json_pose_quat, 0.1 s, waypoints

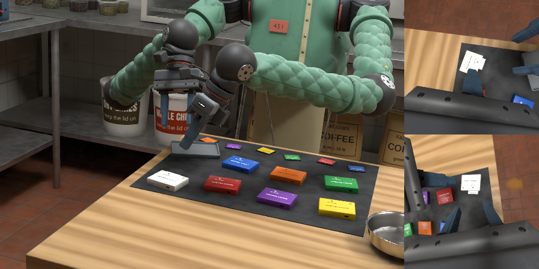R 917 -168 121, 47 15 -87, 0 -99 -17, 51. L 1002 -119 100, 11 -44 -89, -97 13 -18, 0. Camera 2201 203 542, -92 -22 -32, -25 96 7
{"right": {"position": [0.917, -0.168, 0.121], "rotation": [0.081, -0.967, 0.020, -0.241], "gripper": 0.051}, "left": {"position": [1.002, -0.119, 0.100], "rotation": [0.103, 0.627, -0.743, 0.211], "gripper": 0.000}}

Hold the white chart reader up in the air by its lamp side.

{"right": {"position": [0.918, -0.167, 0.120], "rotation": [0.083, -0.965, 0.021, -0.246]}, "left": {"position": [1.003, -0.119, 0.100], "rotation": [0.106, 0.624, -0.745, 0.211]}}
